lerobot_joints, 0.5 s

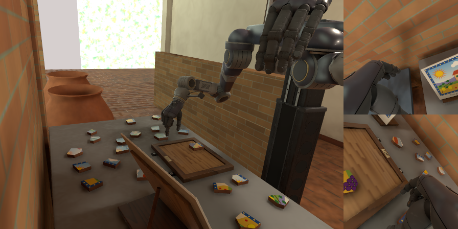R joints 99 43 -106 121 51 -67 -14, 371 -206 59, -1 1 -100, 81 59 0, 48, tips 14 4 125, 15 89 126, 6 43 74, -10 41 64, -22 40 59. L joints 81 103 -43 98 81 -109 44, 402 411 443, 0 0 -100, -87 -50 0, 96, tips 15 12 123, 21 -106 124, 4 -106 125, -13 -107 122, -28 -104 102. Torso joints 582. Base. Camera 696 745 475, -30 -90 -32, -95 30 6
{"right_j1.pos": 99.4, "right_j2.pos": 42.8, "right_j3.pos": -105.6, "right_j4.pos": 121.2, "right_j5.pos": 51.0, "right_j6.pos": -67.1, "right_j7.pos": -13.7, "right_grip.pos": 50, "right_thumb_x.pos": 14.5, "right_thumb_y.pos": 3.7, "right_thumb_z.pos": 124.8, "right_index_x.pos": 15.3, "right_index_y.pos": 89.3, "right_index_z.pos": 125.6, "right_middle_x.pos": 6.2, "right_middle_y.pos": 43.5, "right_middle_z.pos": 73.9, "right_ring_x.pos": -10.1, "right_ring_y.pos": 40.9, "right_ring_z.pos": 64.5, "right_little_x.pos": -21.9, "right_little_y.pos": 39.6, "right_little_z.pos": 58.8, "left_j1.pos": 81.3, "left_j2.pos": 103.0, "left_j3.pos": -43.1, "left_j4.pos": 98.1, "left_j5.pos": 81.3, "left_j6.pos": -109.1, "left_j7.pos": 44.3, "left_grip.pos": 100, "left_thumb_x.pos": 15.0, "left_thumb_y.pos": 12.0, "left_thumb_z.pos": 123.1, "left_index_x.pos": 21.1, "left_index_y.pos": -105.7, "left_index_z.pos": 124.2, "left_middle_x.pos": 4.0, "left_middle_y.pos": -106.2, "left_middle_z.pos": 125.3, "left_ring_x.pos": -12.5, "left_ring_y.pos": -106.9, "left_ring_z.pos": 121.6, "left_little_x.pos": -28.1, "left_little_y.pos": -104.4, "left_little_z.pos": 102.2, "t1.pos": 581.6, "forward.pos": 0.0, "left.pos": 0.0, "turn_left.pos": 0.0}

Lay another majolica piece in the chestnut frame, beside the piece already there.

{"right_j1.pos": 98.6, "right_j2.pos": 37.7, "right_j3.pos": -103.9, "right_j4.pos": 117.8, "right_j5.pos": 29.4, "right_j6.pos": -67.7, "right_j7.pos": 13.7, "right_grip.pos": 50, "right_thumb_x.pos": 15.3, "right_thumb_y.pos": 3.2, "right_thumb_z.pos": 124.7, "right_index_x.pos": 15.3, "right_index_y.pos": 89.5, "right_index_z.pos": 125.6, "right_middle_x.pos": 6.2, "right_middle_y.pos": 43.5, "right_middle_z.pos": 74.0, "right_ring_x.pos": -10.2, "right_ring_y.pos": 39.8, "right_ring_z.pos": 66.0, "right_little_x.pos": -20.9, "right_little_y.pos": 38.6, "right_little_z.pos": 60.1, "left_j1.pos": 81.3, "left_j2.pos": 103.1, "left_j3.pos": -43.0, "left_j4.pos": 98.1, "left_j5.pos": 81.4, "left_j6.pos": -109.2, "left_j7.pos": 44.3, "left_grip.pos": 100, "left_thumb_x.pos": 15.0, "left_thumb_y.pos": 12.0, "left_thumb_z.pos": 123.1, "left_index_x.pos": 21.1, "left_index_y.pos": -105.7, "left_index_z.pos": 124.2, "left_middle_x.pos": 4.0, "left_middle_y.pos": -106.2, "left_middle_z.pos": 125.3, "left_ring_x.pos": -12.5, "left_ring_y.pos": -106.9, "left_ring_z.pos": 121.6, "left_little_x.pos": -28.1, "left_little_y.pos": -104.4, "left_little_z.pos": 102.2, "t1.pos": 581.0, "forward.pos": -0.1, "left.pos": -0.2, "turn_left.pos": 0.0}
